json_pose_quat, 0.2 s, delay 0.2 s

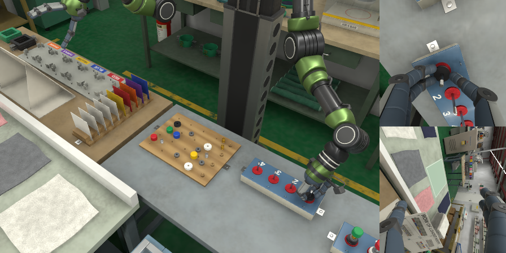R 649 -362 402, 87 -22 -44, 43 -11 90, 126, tips 0 -75 146, 12 74 147, -12 74 147. L 463 568 49, 0 0 -100, 88 -47 0, 22, tips 0 20 146, 12 -19 146, -12 -18 146. Base. Camera 1138 626 897, -56 -45 -69, -61 79 -1
{"right": {"position": [0.649, -0.362, 0.402], "rotation": [0.418, 0.668, 0.522, 0.326], "gripper": 0.126, "thumb": [0.000, -0.075, 0.146], "index": [0.012, 0.074, 0.147], "middle": [-0.012, 0.074, 0.147]}, "left": {"position": [0.463, 0.568, 0.049], "rotation": [0.001, -0.857, -0.516, 0.001], "gripper": 0.022, "thumb": [0.000, 0.020, 0.146], "index": [0.012, -0.019, 0.146], "middle": [-0.012, -0.018, 0.146]}, "base": [0.000, 0.000, 0.000]}

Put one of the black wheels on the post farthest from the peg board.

{"left": {"position": [0.463, 0.568, 0.046], "rotation": [0.002, -0.857, -0.516, 0.000], "gripper": 0.007, "thumb": [0.000, 0.017, 0.145], "index": [0.012, -0.017, 0.146], "middle": [-0.012, -0.016, 0.146]}}
